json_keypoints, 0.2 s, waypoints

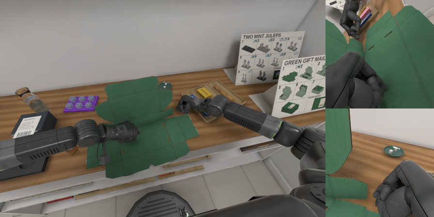R 510 -192 832, 9 55 -83, 99 5 15, 0, tips 21 44 81, 17 48 125, 6 44 74, -10 40 66, -22 39 60. L 392 52 815, 15 -11 -98, -26 95 -15, 0, tips 21 -44 80, 18 -45 124, 6 -44 75, -10 -40 66, -22 -39 60. Base. Head -12 48. Camera 83 -17 1384, 63 -14 -77, -21 -98 1
{"right": {"points": [498.9, -257.8, 931.3, 500.4, -192.0, 830.4, 520.2, -191.0, 833.3], "thumb": [21.1, 44.1, 80.6], "index": [17.2, 47.8, 124.5], "middle": [6.4, 43.6, 74.4], "ring": [-9.9, 39.9, 66.2], "little": [-22.2, 38.8, 59.8]}, "left": {"points": [374.4, 65.8, 933.4, 389.3, 61.7, 814.0, 394.6, 42.7, 817.0], "thumb": [20.8, -43.9, 80.4], "index": [17.7, -44.9, 123.5], "middle": [5.8, -43.7, 74.9], "ring": [-9.7, -40.4, 65.9], "little": [-22.1, -38.7, 59.6]}, "base": [0.0, 0.0, 0.000], "head": [-0.207, 0.839]}

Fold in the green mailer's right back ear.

{"right": {"points": [527.8, -245.8, 925.0, 519.2, -178.4, 825.6, 538.9, -175.9, 827.5], "thumb": [21.1, 44.2, 80.7], "index": [17.7, 47.5, 124.2], "middle": [6.1, 43.9, 74.6], "ring": [-10.0, 39.9, 66.1], "little": [-22.2, 38.8, 59.7]}, "left": {"points": [374.0, 66.5, 921.5, 387.6, 63.6, 801.9, 392.9, 44.6, 804.6], "thumb": [20.9, -43.7, 81.2], "index": [15.7, -55.9, 126.5], "middle": [5.8, -43.7, 74.8], "ring": [-9.7, -40.4, 65.8], "little": [-21.8, -38.4, 59.4]}}
